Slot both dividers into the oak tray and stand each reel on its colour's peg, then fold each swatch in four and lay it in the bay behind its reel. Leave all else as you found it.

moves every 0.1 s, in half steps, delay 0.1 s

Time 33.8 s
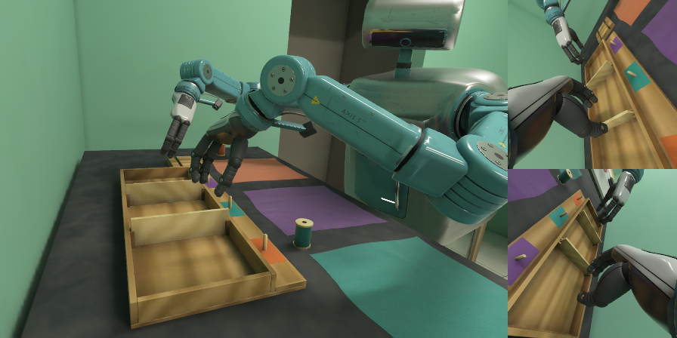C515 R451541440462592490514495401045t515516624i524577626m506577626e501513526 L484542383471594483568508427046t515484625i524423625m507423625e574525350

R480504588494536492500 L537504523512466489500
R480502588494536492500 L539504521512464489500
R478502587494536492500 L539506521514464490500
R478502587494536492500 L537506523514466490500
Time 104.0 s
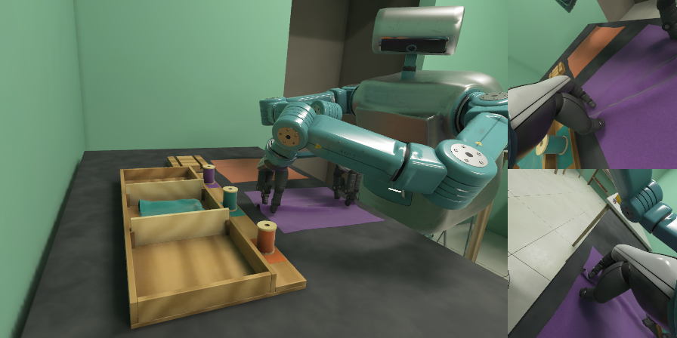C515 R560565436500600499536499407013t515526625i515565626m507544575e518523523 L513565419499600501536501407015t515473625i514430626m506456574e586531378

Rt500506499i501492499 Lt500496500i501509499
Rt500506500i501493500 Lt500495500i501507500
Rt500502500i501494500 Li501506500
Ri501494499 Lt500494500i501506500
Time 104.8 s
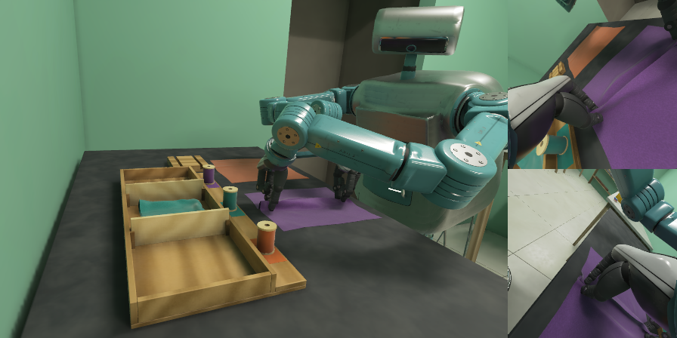C515 R560565437500600500536500407000t515531624i517548624m507544574e518523523 L513565419499600500536501407000t516463625i516444627m506456574e586531378

Rm500500497 Lt499493500
Rm500500497 Lt500496499i501504499
R500506500m500500497 Lt500493497i501508497m500500499
Rt501510497m500500497 Lt501489496i502513496m500500497
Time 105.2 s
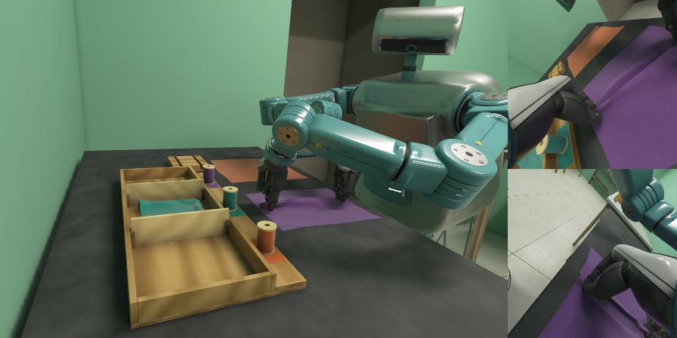C515 R560565436500600500536500407000t515534624i517547624m507544570e518523523 L513565419500600500536500407000t515460625i516446626m506456574e586531378

Rm500500497 Lt501487495i503514495
Rm500500497 Lm500500497
Rm500500497 Lm500500497
R500502500m500500497 L500502500m500500497
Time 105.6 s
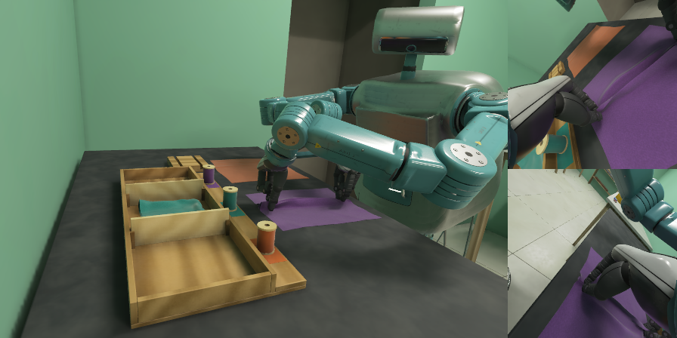C515 R560565437500600500536500407000t515535624i517547624m507544566e518523523 L513565419499600500536500407000t516460625i518447626m506456570e586531378

R500498500 L500496500m500500497
R500490500m500501498 L501488498m500500497
R500482500 L500478500m500500497
R500468500 L500466500m500500497
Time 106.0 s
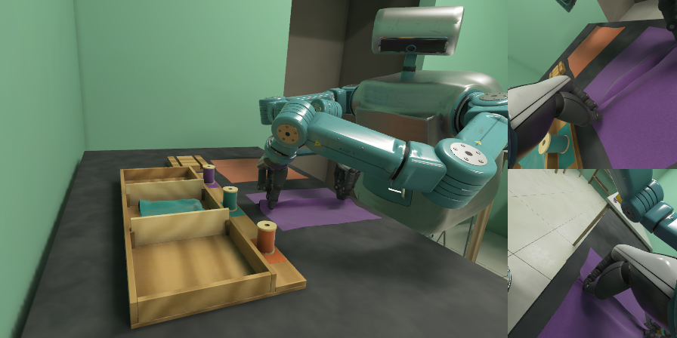C515 R560564437500600500536500407000t514537623i518546624m507545563e518522523 L513564418500600500536500407000t516460625i519447626m506456567e586530378

R500460500t502507498 L500460500m500500497
R500472500 L500472500m500499498
Ri501493497
R500500500 Lm500499499
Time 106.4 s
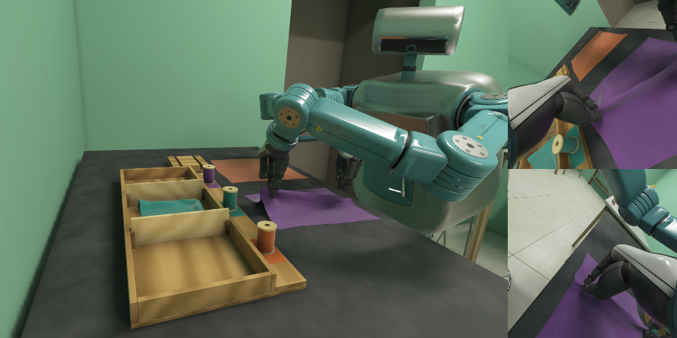C515 R560558437500600500536500407000t514537623i517547624m507545563e517519522 L513557418500600500536500407000t516460625i519447626m506456563e585527378

hold
Rt502504499i501496499m500501499
Rt501500500i500501500m500500501
Rm500499503
Rm500499504
Ri500499500m500499503
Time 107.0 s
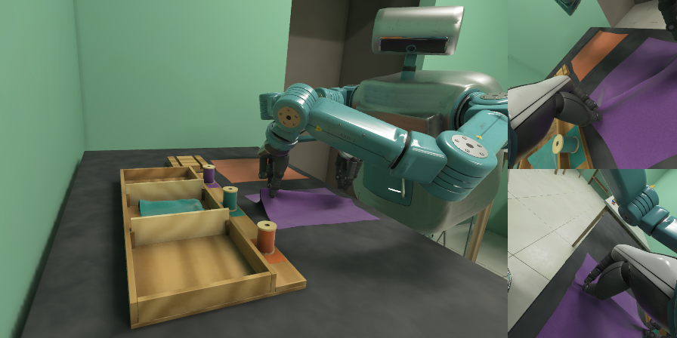C515 R560558437500600500536500407000t514536624i517548624m507544565e517519522 L513557418500600500536500407000t516460625i519447626m506455563e585527378

Rt501503499i500497499m500500502
Rt501503501i500502501m500499508
hold
Rt501496501i498512501
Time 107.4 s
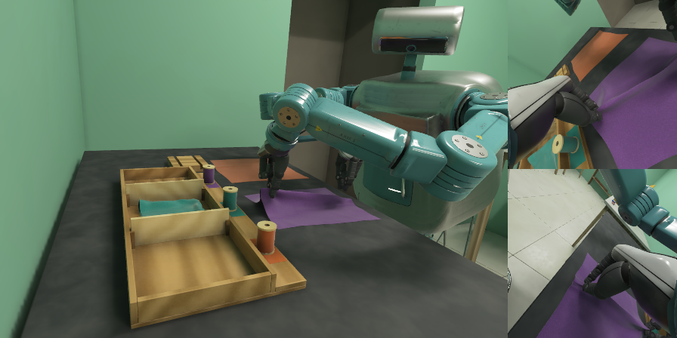C515 R560558437500600500536500407000t514537624i517550625m507543571e517519522 L513557418500600500536500407000t516460625i519447626m506455563e585527378

Rt501490500i499514500
Rt500485500i498522501
Rt500483500i499520500
hold
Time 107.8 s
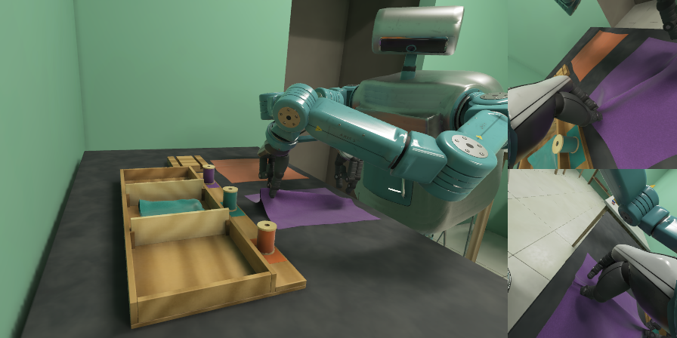C515 R560558437500600500536500407015t515526625i515568626m507543574e517519522 L513557418500600500536500407000t516460625i519447626m506455563e585527378

hold
hold
hold
hold
hold
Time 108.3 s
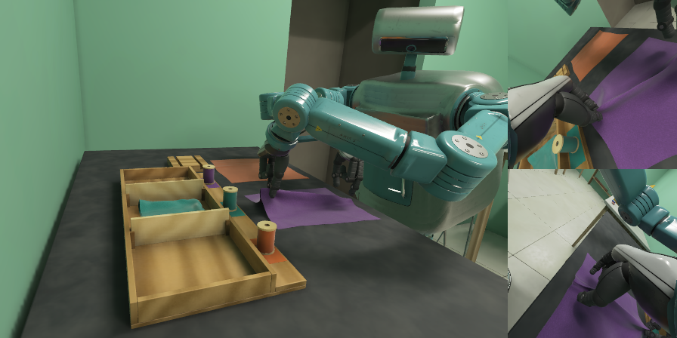C515 R560558437500600500536500407029t515517625i515577626m507543574e517519522 L513558418500600500536500407000t516460625i519447626m506455563e585527378

R497508497e500496500
R489522494
R487530494
R490530497 L497502501
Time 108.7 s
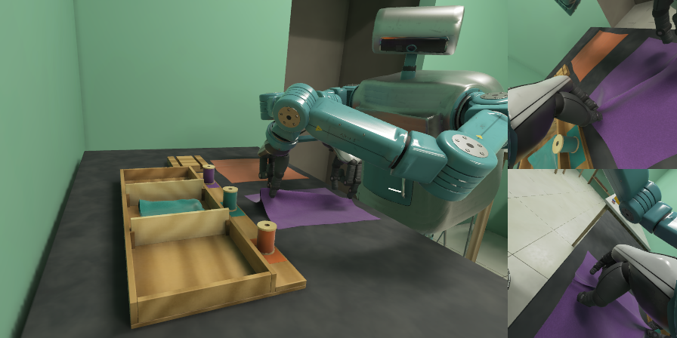C515 R559561436500600500536500407029t515516625i515577626m507543574e517519522 L513557418500600500536500407000t516460625i519447626m506455563e585527378

R494524498
R496520499
R498514499
R500506500
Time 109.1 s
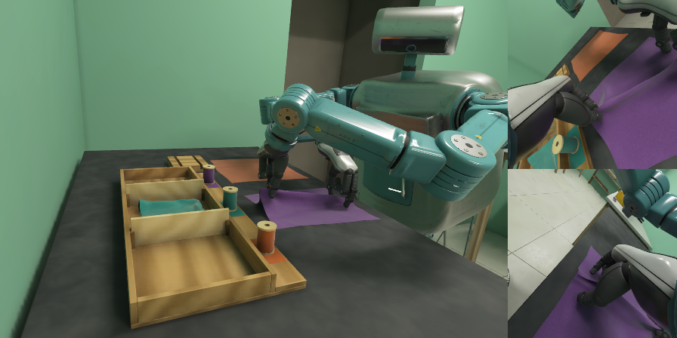C515 R558565435500600500536500407029t515516625i515577626m507543574e518522523 L513558419500600500536500407000t516460625i519447626m506455563e585527378

R500506500t500504500i500497500
Rt500506500i500495500
Ri500495500
Rt500506500i500494500
Rt500506500i500494500
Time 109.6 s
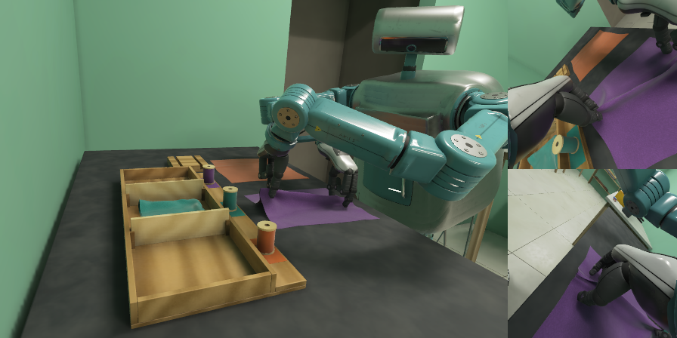C515 R558565435500600500536500407025t515518625i515574626m507543574e518522523 L513558419500600500536500407000t516460625i519447626m506455563e585527378

Ri500494500
Rt500506500i500493500
Rt500507499i500493499
Rt500507499i500492499
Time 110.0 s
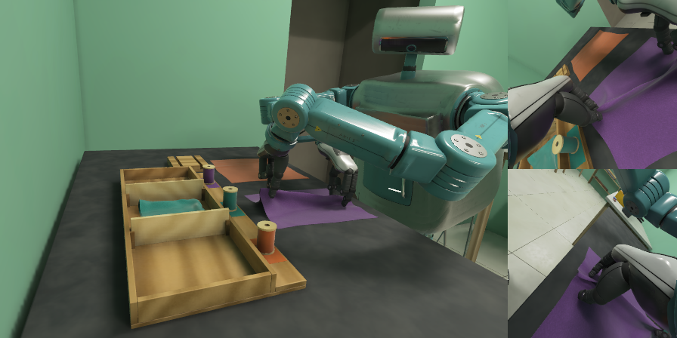C515 R558565435500600500536500407019t515521625i515568626m507543574e518522523 L513558419500600500536500407000t516460625i519447626m506455563e585527378

Rt500504499i501493499
Rt500502499
Rt500501500i500496501
hold
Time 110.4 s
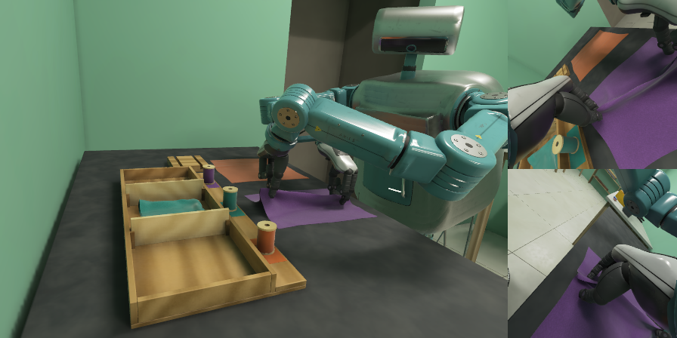C515 R558565435500600500536500407014t515523624i516561625m507543574e518522523 L513558419500600500536500407000t516460625i519447626m506455563e585527378

Ri500496500
Ri501494500
Ri501494500
Ri501493499
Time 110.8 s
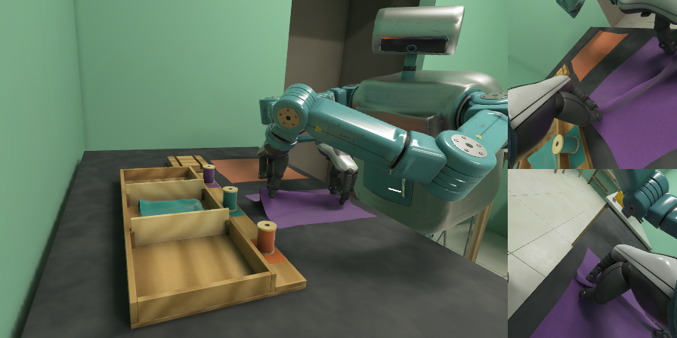C515 R558565435500600499536499407011t515524625i516557627m507543574e518522523 L513558419500600500536500407000t516460625i519447626m506455563e585527378

Ri501491498 L500500500
Rt500505499i501493498
Rt501509499i501493498m500500498
Rt501514497i502491496m500500497
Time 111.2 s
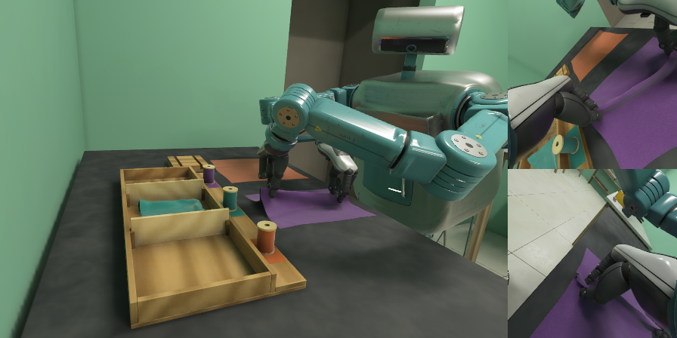C515 R558565435500600500536500407005t515525624i517547624m507543574e518522523 L513558419500600500536500407000t516460625i519447626m506455563e585527378

Rt501514497i502492496m500500497
Rt501512498i501493497m500500497
Rm500500497
Rm500500497
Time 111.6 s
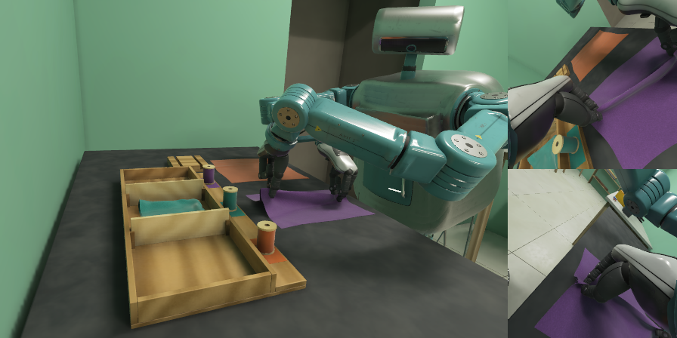C515 R558565435500600500536500407000t515531624i518545624m507543570e518522523 L513558419500600500536500407000t516460625i519447626m506455563e585527378

R500500500t501511497i501491496m500500497
R500496500m500500497
R502488501m500500497
R502478501m500500497
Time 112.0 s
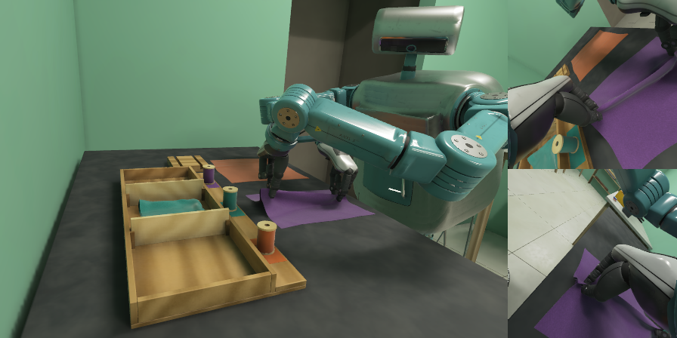C515 R558565435500600500536500407000t515531624i518545624m507543566e518522523 L513558419500600500536500407000t516460625i519447626m506455563e585527378

R500468500
R500464500m500501498
R500474500
Rm500501499
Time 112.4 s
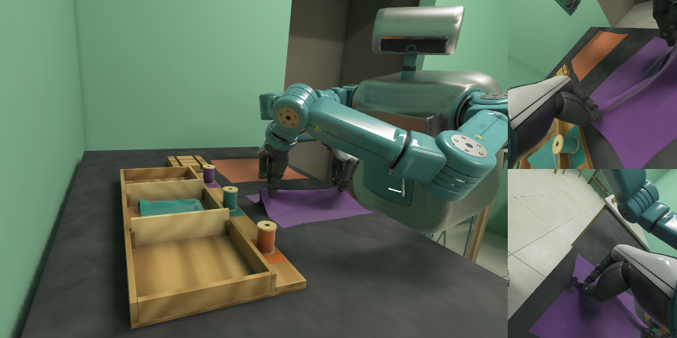C515 R558558435500600500536500407000t515531624i518545624m507544563e517519522 L513558419500600500536500407000t516460625i519447626m506455563e585527378

hold
hold
R502472494 L501472496
R503442490 L503442490e496466492
R506426489 L506424487e496456492
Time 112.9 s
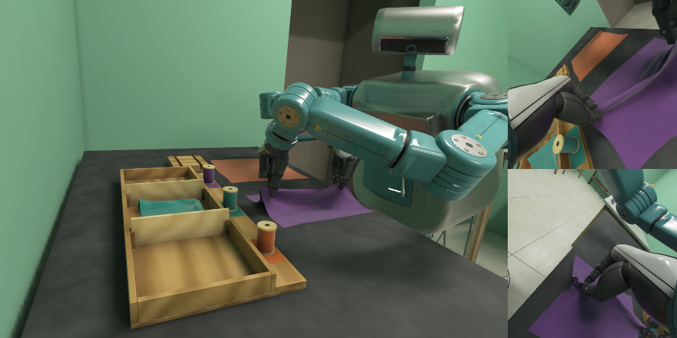C515 R558556435500600500536500407000t515531624i518545624m507545563e517517522 L513556418500600500536500407000t516460625i519447626m506455563e584526378

R506422489 L506422489e495458496
R504426489 L506426489e494460500
R505438491 L503438490
R502464494 L502464494
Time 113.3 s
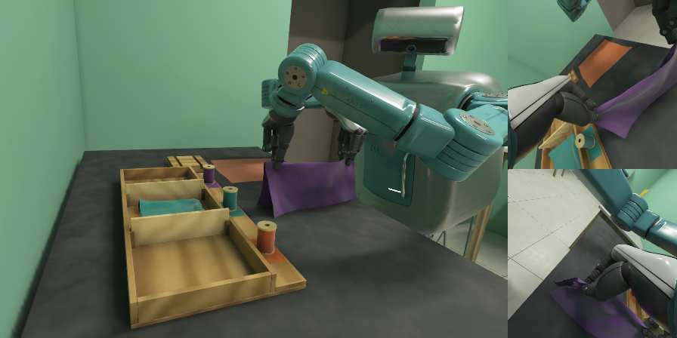C515 R559539433500600500536500407000t515532624i518545624m507545563e518508518 L514539416500600500536500407000t516460625i519447626m506455562e583517377

R500490500 L499490502
R492512518 L491514520
R485526539 L485526539
R479538550 L481538551
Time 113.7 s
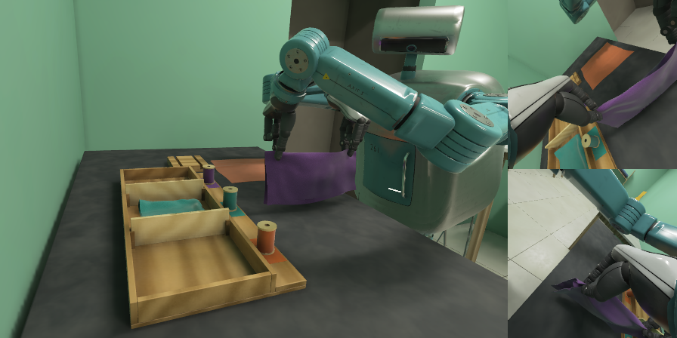C515 R559536433500600500536500407000t515532624i518545624m507545563e518506518 L514536417500600500536500407000t516460625i519447626m506455562e582515378

R478544554e486524561 L478544554
R478548554 L478548554
R480550554 L478550554
R480552554 L481552553
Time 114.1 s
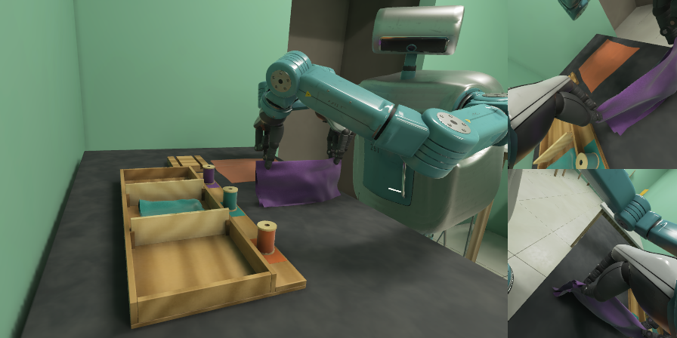C515 R554544445500600499536499407000t515532624i518545624m507545563e515512531 L509545428500600500536500407000t516460625i519447626m506455562e578519383

R479552552 L481552553
R479552552 L479550552
R480550554 L479550552
R481548553 L479548550e483514532
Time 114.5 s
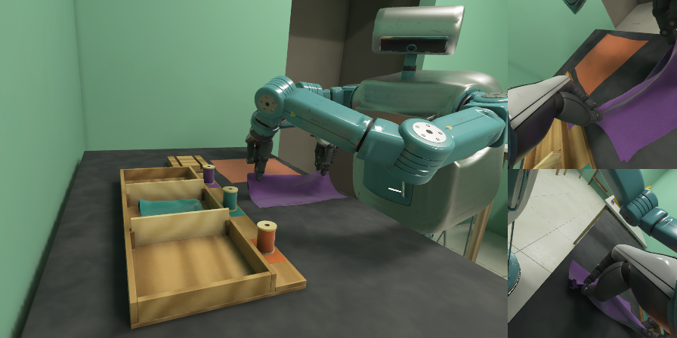C515 R550556456500600500536500407000t515532624i518545624m507545563e515519545 L505556439500600500536500407000t516460625i519447626m506455562e574525390

R483544545 L482544547i500513495
R489526526t501509498i500497498m500500502 L489526528t500492497i499508497m500501503
R497508510t501504499i499508501m500499507 Lt500501499i499499499m500502507
Rt501501500i498515501m500499507 Lt501507499i499492499m500500508
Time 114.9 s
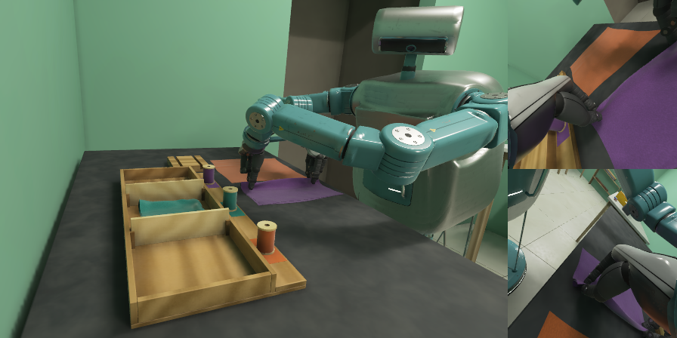C515 R546564465500600499536499407000t515532624i518546624m507545563e517524556 L501564449500600500536500407000t515460625i517447626m506455563e571527397

Ri498515501m500500506 Lt501507500i499491500m500499507
Rt500498501i499510501 Lt500506500i499492500m500500502
Rm500500502 Li499497500m500500502
Ri500500501m500500502 Lm500500502
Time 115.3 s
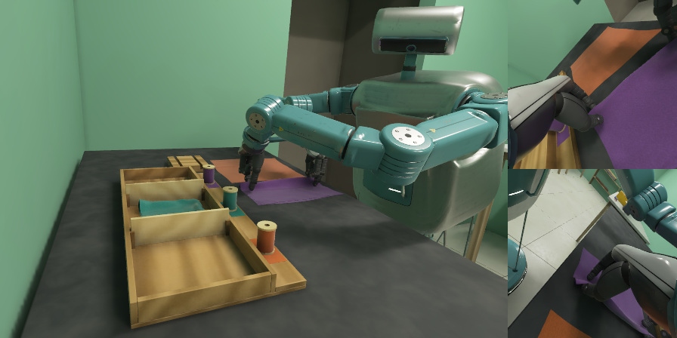C515 R546564466500600500536500407004t515533624i516561625m507544571e517524556 L501564449500600500536500407005t515467624i516439625m506456572e571527397

R499498504t500497500i499503500 L499498504t500503500i500497500
R492490518t500491500i499508500m500500502 L494490519t500508500i500492500
R486476529t500486500i500513500 L490476530t500513500i500487500m500501501
R487460519500506500500t500483500i500517500e499470521 L498458520500494500500t500517500i500484500
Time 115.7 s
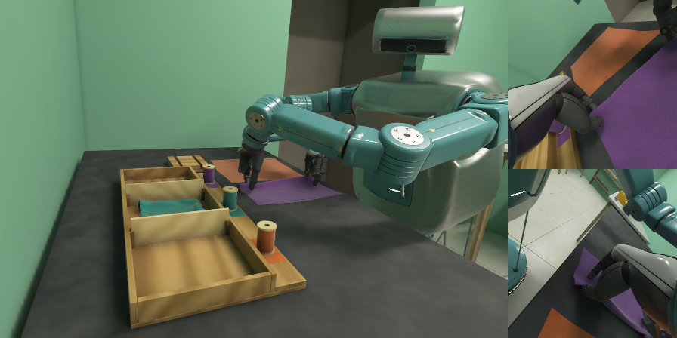C515 R546564467500600500536500407010t515529624i515565625m507544573e518523558 L501564450500600500536500407010t515471624i516436625m507456574e570527398

R489450501499512497500t500486500i500514500 L508450501503488499500t500515500i500486500
R490464491499520496500 L516464489504478499500
R488484492497530495500 L521484488505468497500
R486496491498534493500 L525498487506464496500
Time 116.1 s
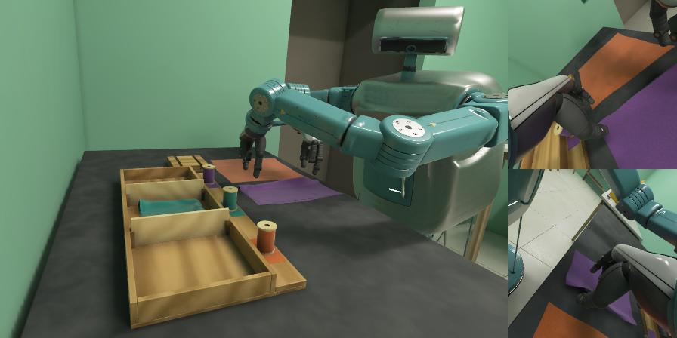C515 R543555469501600499527499404036t515512625i515582626m507544574e517518561 L502555452500600501544501410036t515488624i515418625m507457574e570524396

R485498489496534492500 L527500488508464496500
R485498489496534494500 L528500486507464498500
R484498491497536495500 L528500486507464498500
R484500491498536493500 L527500488508464496500e530502466
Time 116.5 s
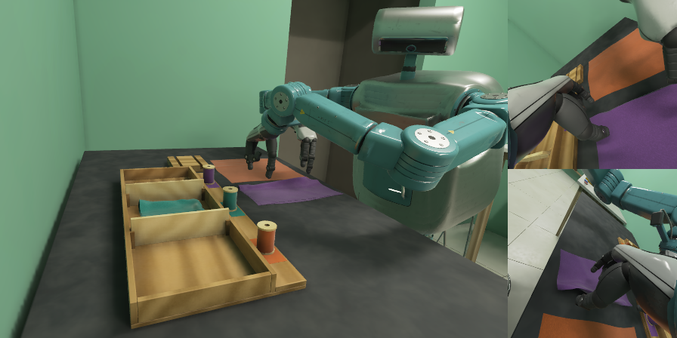C515 R540554466506600496502496400038t515510625i515583625m507544574e518519562 L507554449501600506567504426038t515490624i515417625m507457574e577527386

R485500489498534493500 L527502488508464496500
R484500491497534495500 L527500488505464497500
R484500491497534495500 L528500486506464496500
R484500491497536495500 L526500485508464496500
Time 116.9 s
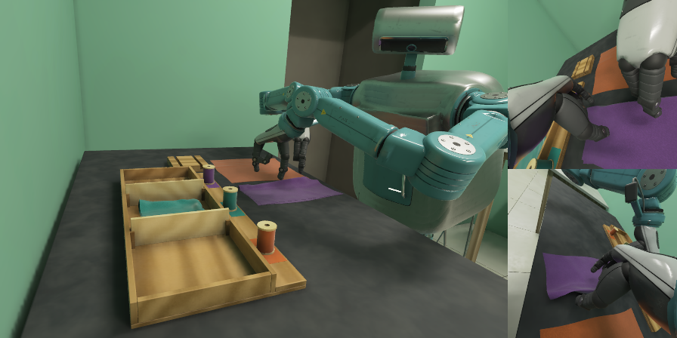C515 R537554464509599492476495403038t515510625i515583625m507544574e518519561 L513554447500599511584506447038t515490624i515417625m507457574e583528380

R485500489497536495500 L526500485507464498500
R485500489496534494500e496500486 L527500488505464497500
R484500491496534494500 L527500488506464496500
R484500492498534493500 L527500488508464496500
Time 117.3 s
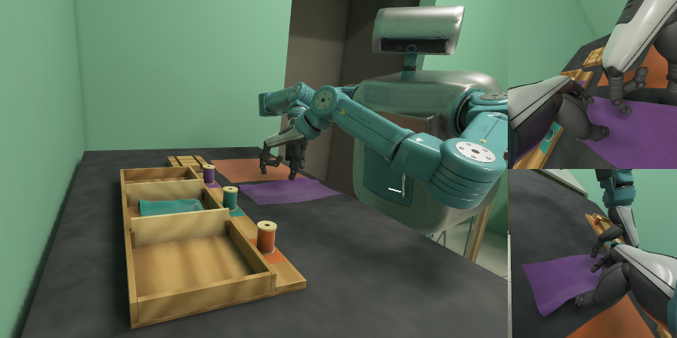C515 R534554462511599487451494413038t515510625i515583625m507544574e517520558 L519554444499599516596506472038t515490624i515417625m507457574e588530375

R484500491498534493500 L527500488507464498500
R485500489497536495500 L528500486505464497500
R485500489497536495500 L527500488506464496500
R486500491497534495500 L529500488506464496500e506500496
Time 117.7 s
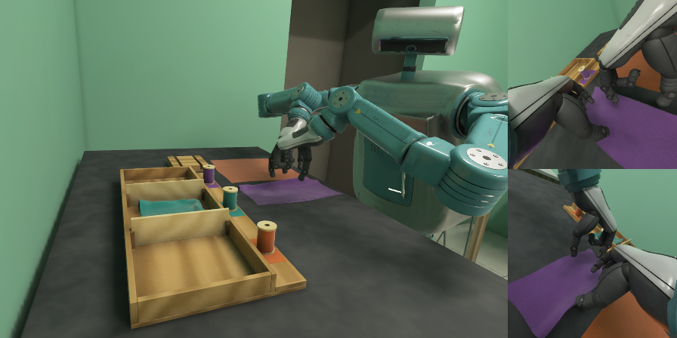C515 R530554460512598483430496429038t515510625i515583625m507544574e516521554 L525554441495598520600505499038t515490624i515417625m507457574e592531373

R486500491498534493500 L529500488506464496500e506500496
R486502491498534493500 L525502489505464497500e502504501
R490508492497532495500 L522510490505466497500e501510504
R491526495499520497500 L517528493503478497500e506516502
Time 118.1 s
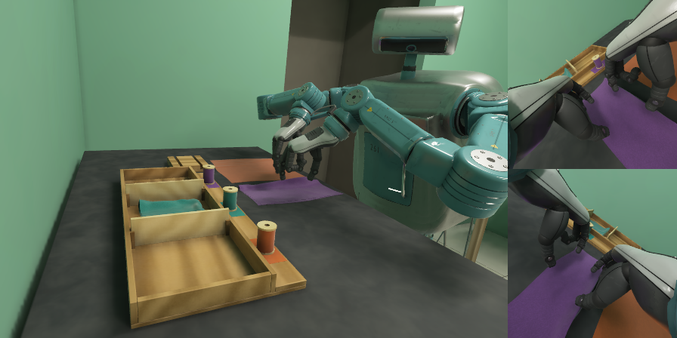C515 R527554457512597478414499449038t515510625i515583625m507544574e516522548 L531554439492597523597502526038t515490624i515417625m507457574e593532373

R493538496500508500500 L510538495
R497530497500502500500 L503530499500498500500
R500512500 L500512500
R500502500
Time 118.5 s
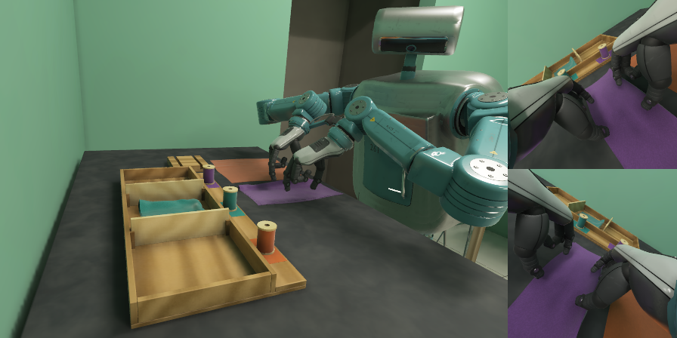C515 R525560456511596476409500458038t515510625i515583625m507544574e516526546 L533560438490597524593500536038t515490624i515417625m507457574e595536373

hold
hold
hold
R498508508500496500500 L498508514502496501500
R495514515498492499500 L496516526502492501500
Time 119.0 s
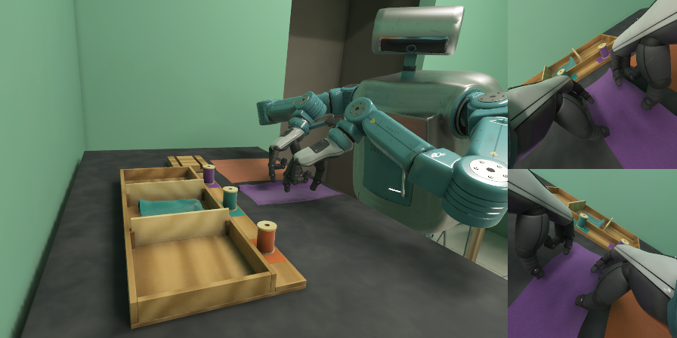C515 R525560456511596476409500458038t515510625i515583625m507544574e516526546 L533560438490597524593501536038t515490624i515417625m507457574e595536373

R492518516498492499500 L496518524502492501500
R495518509 L499516515502494501500
R499520504500498500500 L500518506
R499518502 L499518502
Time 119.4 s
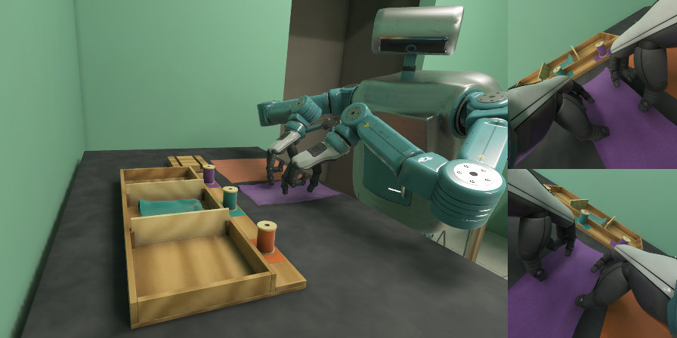C515 R524564459512596476411499453038t515510625i515583625m507544574e517528552 L532564442489596525591500541038t515490624i515417625m507457574e592539377

L499512502
R500508500
hold
hold
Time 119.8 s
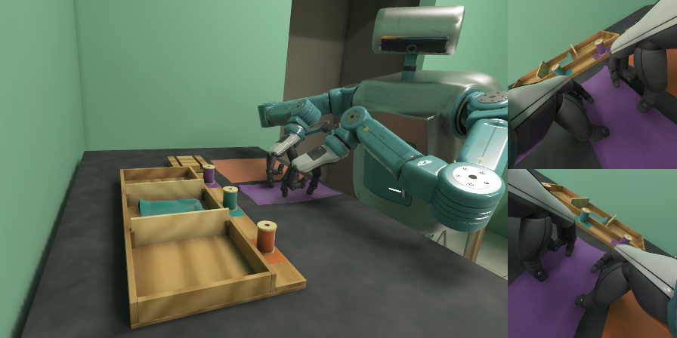C515 R524565459512596475412499453038t515510624i515583625m507544574e518529552 L532565442489596525591500541038t515490624i515417625m507457574e592540377

R500508500500500500500t500503500i500497500 Lt500496500i500503500
Rt500506500i500495500 Lt500494500i500505500
hold
Rt500505500i500495500 Li499505500
Ri500495500 Li499505500
